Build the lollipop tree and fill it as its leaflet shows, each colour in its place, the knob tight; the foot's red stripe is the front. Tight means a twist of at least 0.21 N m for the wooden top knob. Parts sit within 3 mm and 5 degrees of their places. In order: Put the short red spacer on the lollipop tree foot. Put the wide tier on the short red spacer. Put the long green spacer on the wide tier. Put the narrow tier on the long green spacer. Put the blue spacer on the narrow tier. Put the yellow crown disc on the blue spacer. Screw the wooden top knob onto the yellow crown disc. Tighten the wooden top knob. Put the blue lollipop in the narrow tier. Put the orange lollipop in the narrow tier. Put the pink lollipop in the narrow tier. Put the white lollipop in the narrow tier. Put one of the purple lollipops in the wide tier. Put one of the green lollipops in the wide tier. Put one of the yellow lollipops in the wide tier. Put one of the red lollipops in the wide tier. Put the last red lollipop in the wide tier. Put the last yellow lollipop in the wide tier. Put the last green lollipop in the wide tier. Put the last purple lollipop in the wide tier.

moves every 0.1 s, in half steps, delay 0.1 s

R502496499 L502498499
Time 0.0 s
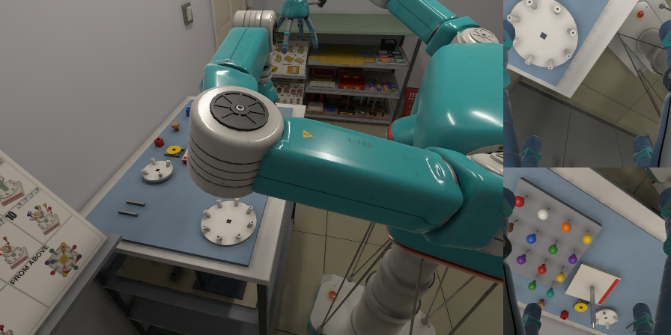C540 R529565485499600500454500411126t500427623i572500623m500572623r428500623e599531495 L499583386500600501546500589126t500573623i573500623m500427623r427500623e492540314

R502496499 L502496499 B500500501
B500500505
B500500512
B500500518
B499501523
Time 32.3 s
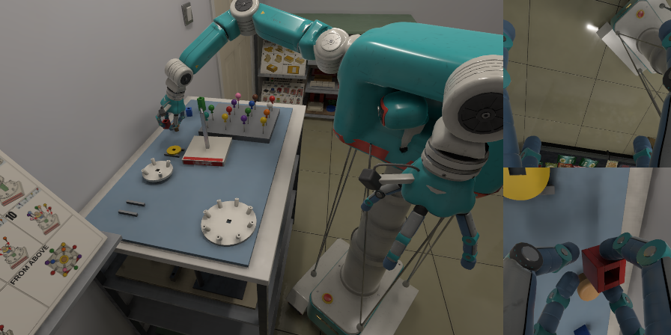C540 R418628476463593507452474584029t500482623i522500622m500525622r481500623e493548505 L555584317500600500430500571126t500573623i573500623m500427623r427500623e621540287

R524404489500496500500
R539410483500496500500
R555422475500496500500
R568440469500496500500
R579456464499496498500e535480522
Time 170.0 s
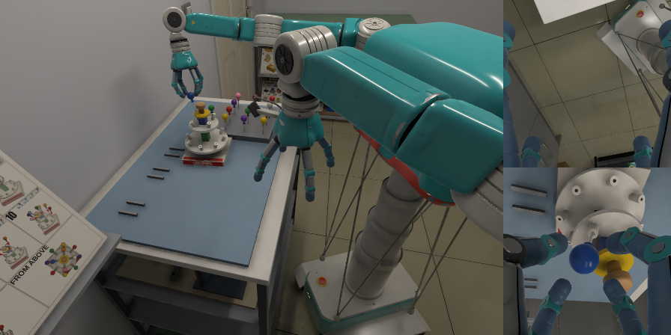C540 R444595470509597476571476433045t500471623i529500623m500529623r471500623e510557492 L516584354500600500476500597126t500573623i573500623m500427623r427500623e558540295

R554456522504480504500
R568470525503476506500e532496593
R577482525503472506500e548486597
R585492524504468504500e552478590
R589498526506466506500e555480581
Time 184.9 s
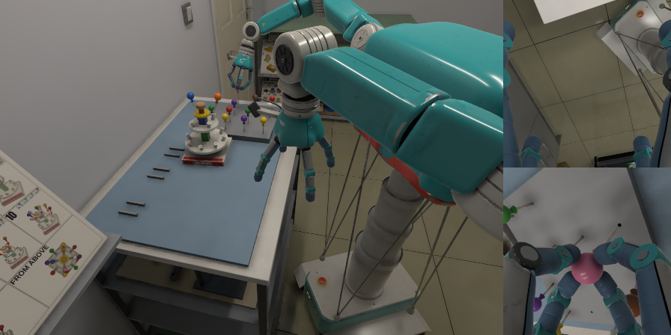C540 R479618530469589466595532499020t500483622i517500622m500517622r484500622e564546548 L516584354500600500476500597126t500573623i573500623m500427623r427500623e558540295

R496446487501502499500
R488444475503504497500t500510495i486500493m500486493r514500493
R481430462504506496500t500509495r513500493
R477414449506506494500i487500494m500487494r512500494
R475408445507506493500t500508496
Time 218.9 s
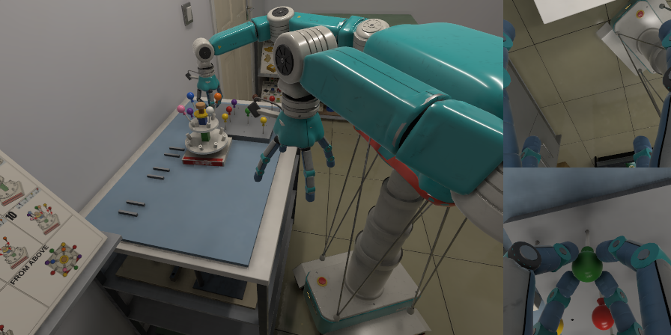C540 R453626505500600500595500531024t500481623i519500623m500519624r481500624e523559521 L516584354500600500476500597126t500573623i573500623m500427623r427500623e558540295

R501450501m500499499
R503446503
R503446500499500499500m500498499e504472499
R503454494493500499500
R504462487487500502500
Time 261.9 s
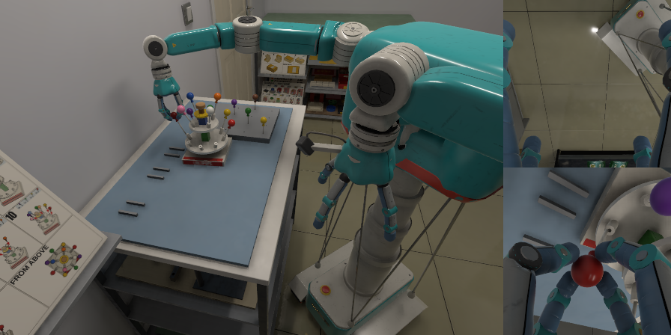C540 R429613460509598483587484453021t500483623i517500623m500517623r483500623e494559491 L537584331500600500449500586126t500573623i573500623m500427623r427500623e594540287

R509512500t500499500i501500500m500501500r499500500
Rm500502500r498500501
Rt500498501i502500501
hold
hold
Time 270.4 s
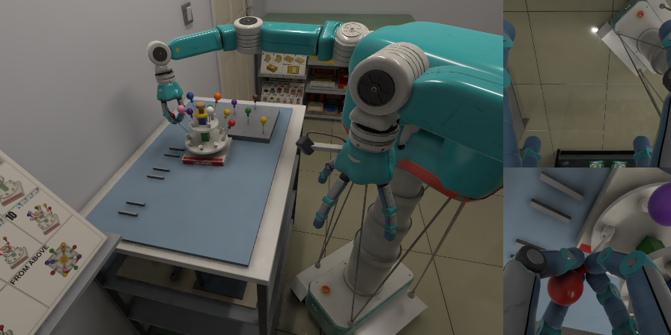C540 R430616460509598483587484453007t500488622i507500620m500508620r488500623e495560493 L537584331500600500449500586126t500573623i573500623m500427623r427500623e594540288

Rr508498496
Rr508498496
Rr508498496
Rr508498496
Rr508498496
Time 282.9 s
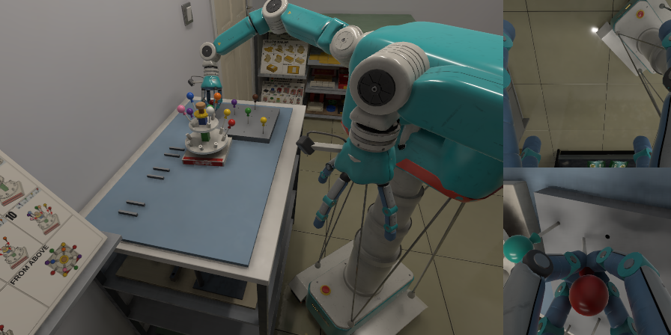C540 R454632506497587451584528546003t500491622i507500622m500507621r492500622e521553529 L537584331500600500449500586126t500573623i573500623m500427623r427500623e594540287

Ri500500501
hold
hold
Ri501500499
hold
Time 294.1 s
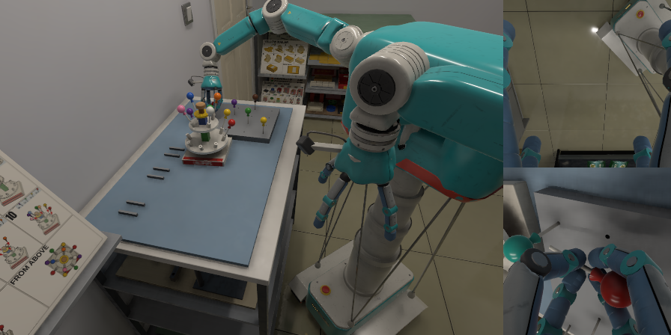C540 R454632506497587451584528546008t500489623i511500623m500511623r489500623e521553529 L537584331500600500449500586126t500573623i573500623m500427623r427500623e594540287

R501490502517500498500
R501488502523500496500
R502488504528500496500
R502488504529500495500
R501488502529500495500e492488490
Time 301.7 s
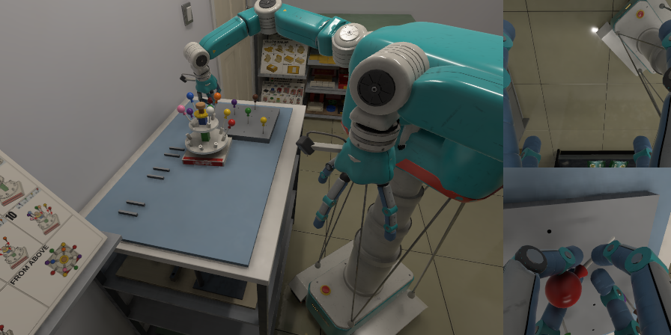C540 R454624508508595531585477548014t500486623i514500623m500514623r486500623e512551521 L537584331500600500449500586126t500573623i573500623m500427623r427500623e594540287

R501496497474500507500
R501496497473500505500
R502498495473500505500
R502500495474500507500
R501498497474500507500
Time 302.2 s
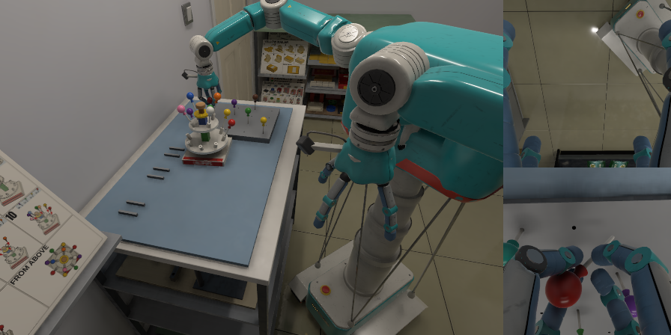C540 R454624506501600505586497551014t500486623i514500623m500514623r486500623e519548526 L537584331500600500449500586126t500573623i573500623m500427623r427500623e594540287

R500498496472500506500
R500496496474500507500
R501496497481500506500
R502498499486500503500
R502498499492500502500
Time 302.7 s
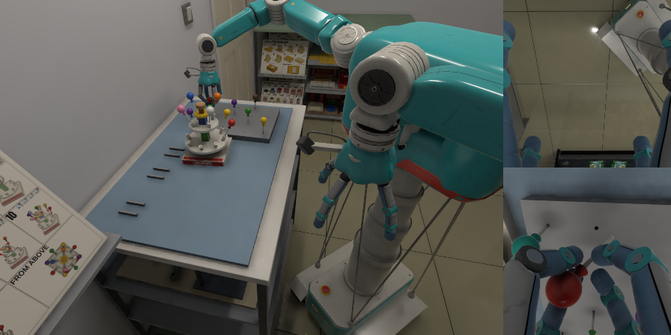C540 R453624505496599485586511551014t500486623i514500623m500514623r486500623e522546529 L537584331500600500449500586126t500573623i573500623m500427623r427500623e594540287

hold
hold
hold
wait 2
R501496502496500500500t500497500i502500500m500503500r498500500
R501494502490500503500
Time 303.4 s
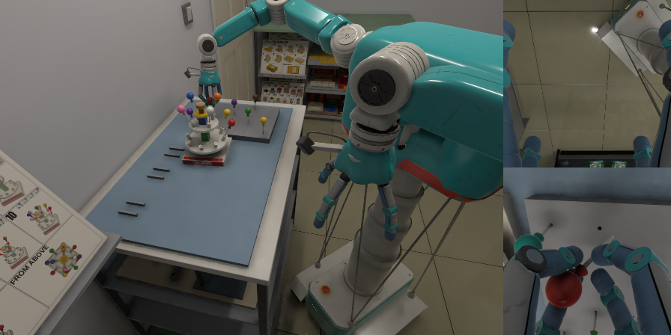C540 R453624504495598483585513550014t500486623i514500623m500514623r486500623e522546529 L537584331500600500449500586126t500573623i573500623m500427623r427500623e594540287

R501494502489500504500
R503494501488500502500
R501494502489500501500
R501494502492500502500
R501494502495500503500
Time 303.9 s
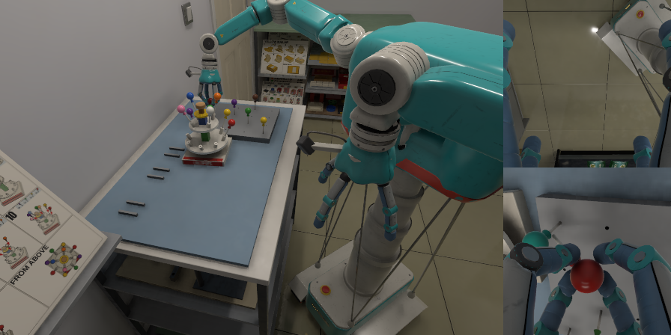C540 R453624504493596473585520549020t500483623i516500623m500516623r484500623e524546530 L537584331500600500449500586126t500573623i573500623m500427623r427500623e594540287

R503496501
hold
hold
hold
hold
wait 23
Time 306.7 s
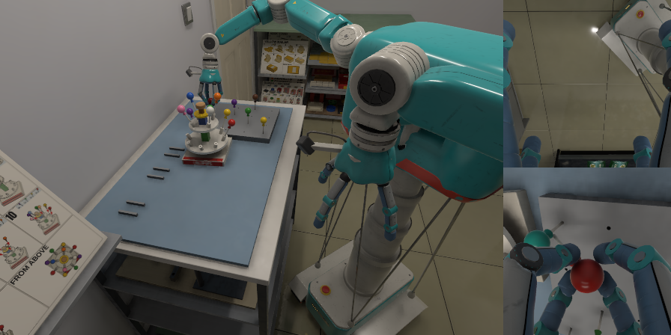C540 R453624504492595471585522548020t500483623i516500623m500517623r484500623e524545530 L537584331500600500449500586126t500573623i573500623m500427623r427500623e594540287

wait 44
R500496500503508496500
R500496500505514493500
R502496499508520489500
R502494499511526487500
R502494499511528487500
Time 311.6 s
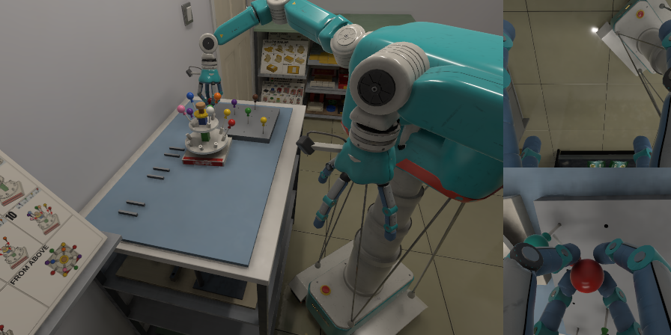C540 R453624504495597475590515540020t500483623i516500623m500517623r484500623e523546529 L537584331500600500449500586126t500573623i573500623m500427623r427500623e594540287

R502494499511528487500
R500496500512528484500
R500496500512528484500
R500496500511528487500
R503496501511528487500
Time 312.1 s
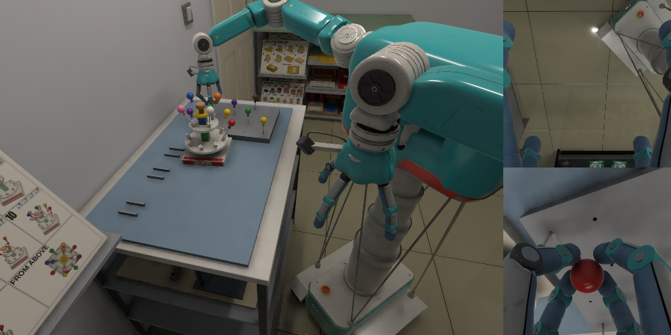C540 R453623504503599487599499515020t500483623i516500623m500517623r484500623e519548527 L537584331500600500449500586126t500573623i573500623m500427623r427500623e594540287

R503496501512528484500
R502496499512528484500
R500498500511528487500e479504482
R500498500511528487500
R502496499511528487500
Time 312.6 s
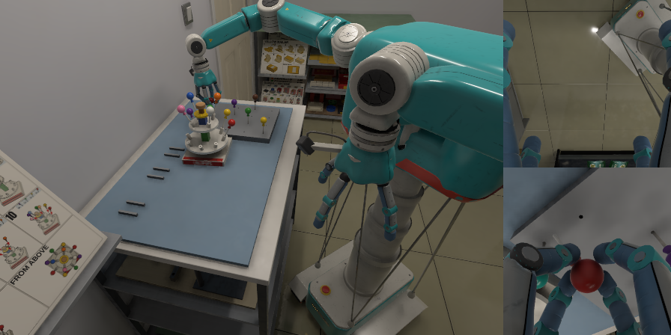C540 R454623505514599495598485487020t500483623i516500623m500517623r484500623e514550523 L537584331500600500449500586126t500573623i573500623m500427623r427500623e594540287

R500498500512528484500
R500500500512528484500
R500500500511528487500
R500498500511528487500
R501500502513528486500
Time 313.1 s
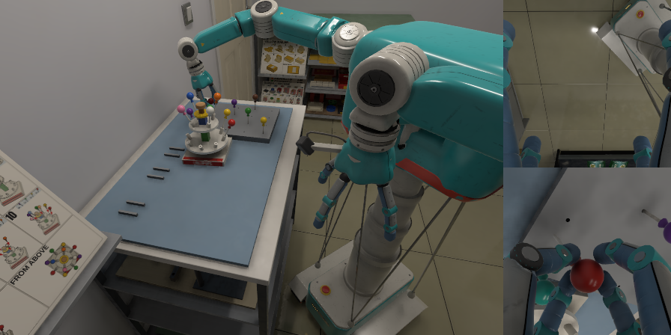C540 R454624504527596500588475460020t500483623i516500623m500517623r484500623e509554517 L537584331500600500449500586126t500573623i573500623m500427623r427500623e594540287

R500502500513528486500
R500500500510528485500
R502500499510528485500
R503500501511526487500
R501498502509520491500
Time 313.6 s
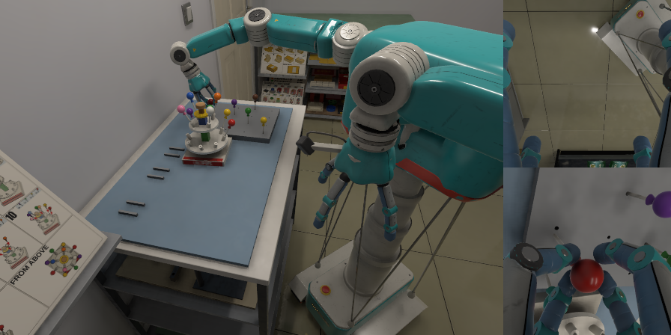C540 R454625504541591501570470435020t500483623i516500623m500517623r484500623e503559510 L537584331500600500449500586126t500573623i573500623m500427623r427500623e594540287

R500498500506512494500
R502498499503506496500
hold
hold
R501496502
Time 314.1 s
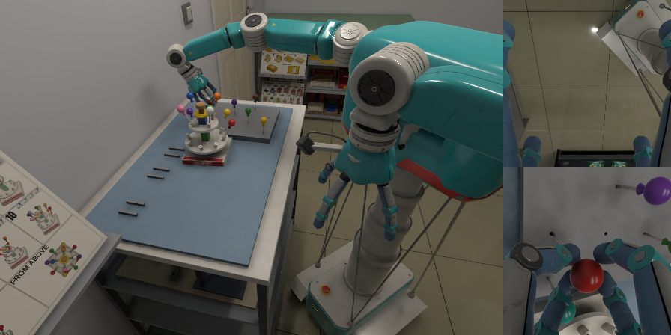C540 R454625504546589500560469426020t500483623i516500623m500517623r484500623e501561506 L537584331500600500449500586126t500573623i573500623m500427623r427500623e594540287

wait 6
R500498500
R500500500
R500500500
R501500502
R501500502
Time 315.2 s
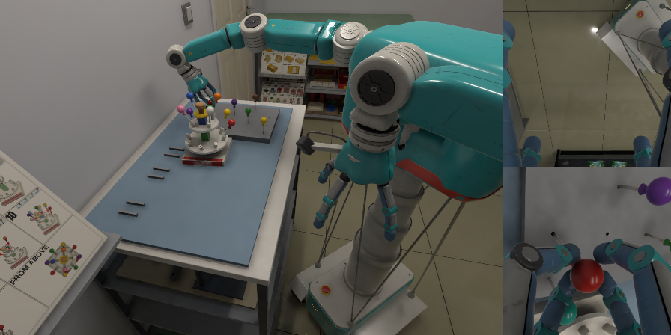C540 R454626504546589500560469426020t500483623i516500623m500517623r484500623e500562506 L537584331500600500449500586126t500573623i573500623m500427623r427500623e594540287

R501500502
R503502501
R503502501
R501502502
R500504500
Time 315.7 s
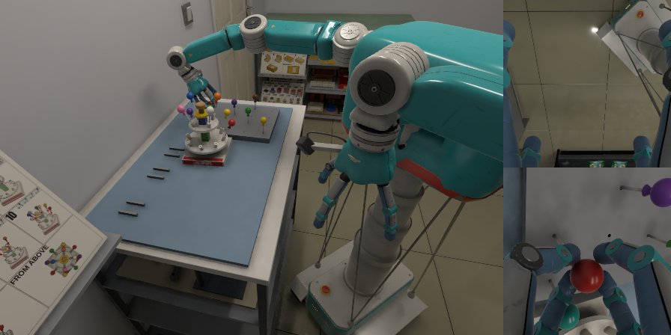C540 R454627504546589501560469426020t500483623i516500623m500517623r484500623e500562506 L537584331500600500449500586126t500573623i573500623m500427623r427500623e594540287

hold
hold
hold
R503504501
R503510501
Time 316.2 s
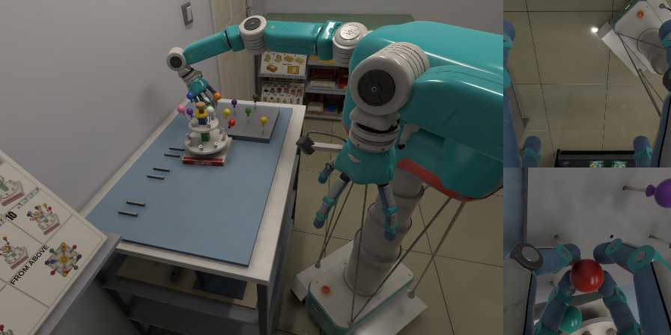C540 R454628504546589500560469426020t500483623i516500623m500517623r484500623e500563505 L537584331500600500449500586126t500573623i573500623m500427623r427500623e594540287

R501514502
R501512502
hold
hold
hold
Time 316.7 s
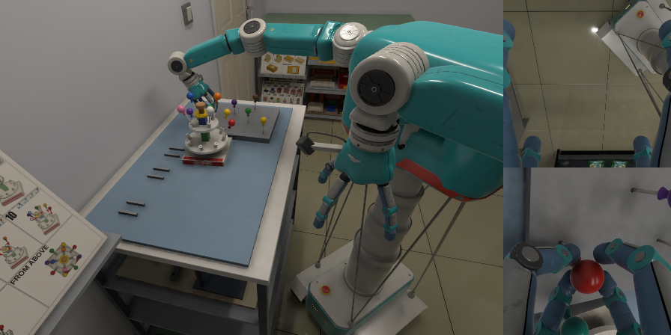C540 R454631504546589500560469426020t500483623i516500623m500517623r484500623e500565505 L537584331500600500449500586126t500573623i573500623m500427623r427500623e594540287

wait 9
Rt500498500i502500500m500502500r498500500
Rt500490500i511500500m500510500r489500500
Rm500510500
hold
Rt500497500
hold
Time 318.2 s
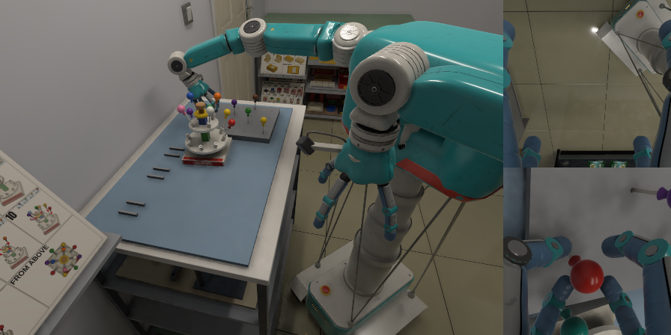C540 R454631504546589500560469426038t500474623i525500623m500525623r475500623e500565505 L537584331500600500449500586126t500573623i573500623m500427623r427500623e594540287

hold
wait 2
R501496502498498505500
R501496502497494511500
R503494501495488516500
R503494501494484522500
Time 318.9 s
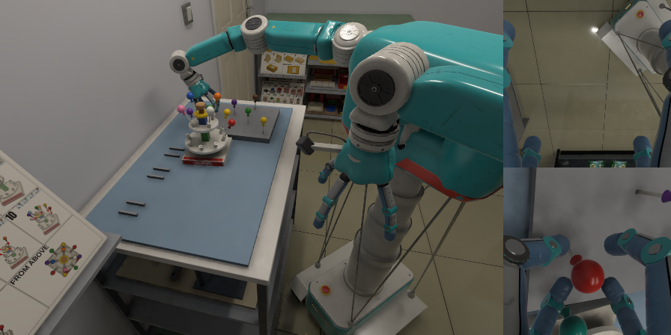C540 R453631505541591501565472429041t500473623i527500623m500527623r473500623e501563507 L537584331500600500449500586126t500573623i573500623m500427623r427500623e594540287

R504494503493482524500
R505494502491480525500
R503492501491480525500
R503492501491480525500
R503494501491480525500
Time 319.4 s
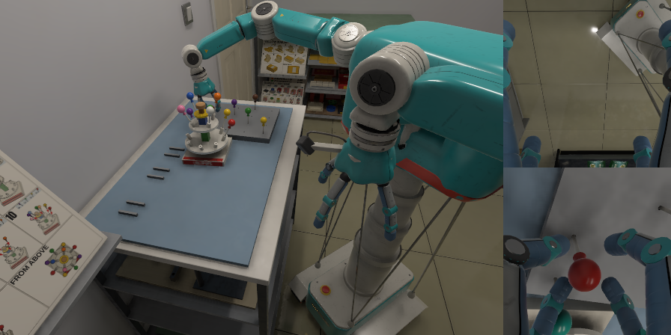C540 R453631505518598499581484444041t500473623i527500623m500527623r473500623e510555519 L537584331500600500449500586126t500573623i573500623m500427623r427500623e594540287

R504494503491482525500
R504494503492482527500
R504494503492480527500
R503492501491480525500
R503492501491480525500
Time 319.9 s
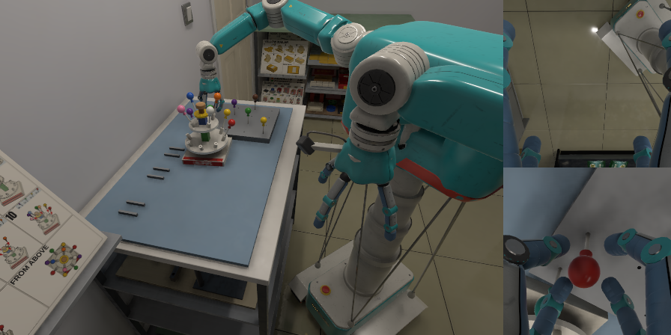C540 R453630505494600493592503461041t500473623i527500623m500527623r473500623e520548527 L537584331500600500449500586126t500573623i573500623m500427623r427500623e594540287

R504494503491482525500
R504496503492482523500
R503496501494486519500
R503496501496490514500
R501496502498494508500
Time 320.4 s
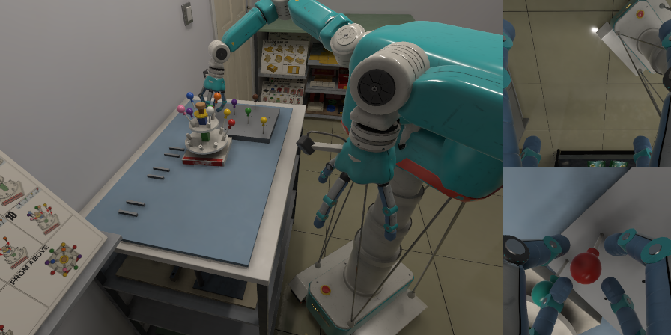C540 R453629505474595484595521476041t500473623i527500623m500527623r473500623e528542532 L537584331500600500449500586126t500573623i573500623m500427623r427500623e594540287

R501496502
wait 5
R502498499
hold
hold
R500496500
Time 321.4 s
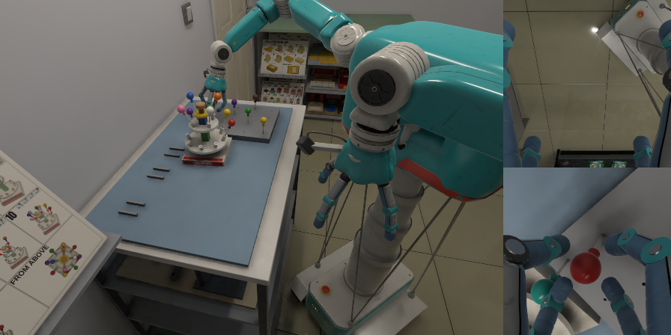C540 R453629505473595483595522477041t500473623i527500623m500527623r473500623e528542532 L537584331500600500449500586126t500573623i573500623m500427623r427500623e594540287

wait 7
Ri499500500r501500500
Rt500509500i495500500m500496500r506500500
R502494499
Rt500505500i495500500m500496500r506500500
R500494500t500503500i495500500m500496500r506500500
Ri495500500m500496500
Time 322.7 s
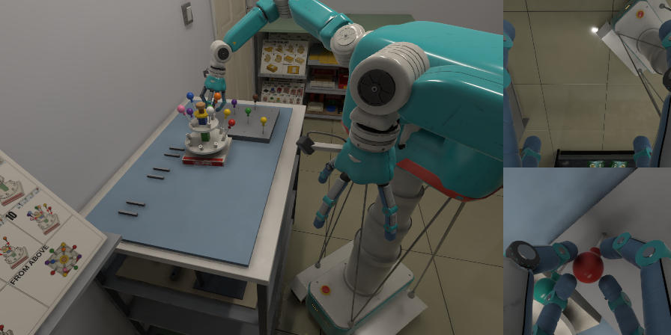C540 R453629504473595483595522477029t500481623i522500623m500523623r479500624e528542532 L537584331500600500449500586126t500573623i573500623m500427623r427500623e594540287

Rm500496500
Rt500502499i496500498m500498499r504500498
Rt500506497i490500495m500492496r511500495
Rt500510495i485500492m500487493r516500492
Rt500511495i484500492m500485493r517500491
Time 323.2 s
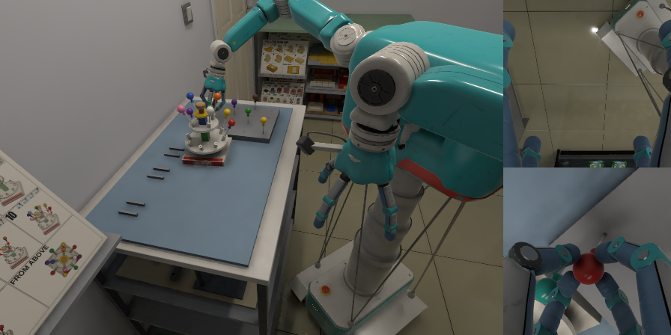C540 R453629504473595483595522477022t500484622i518500622m500519622r483500623e528542532 L537584331500600500449500586126t500573623i573500623m500427623r427500623e594540287

R503492501t500512494i481500490m500482491r520500489
R503484501t500512494i480500489
R501474502
R503468501i481500490m500483492
R502460499t500511494m500484492
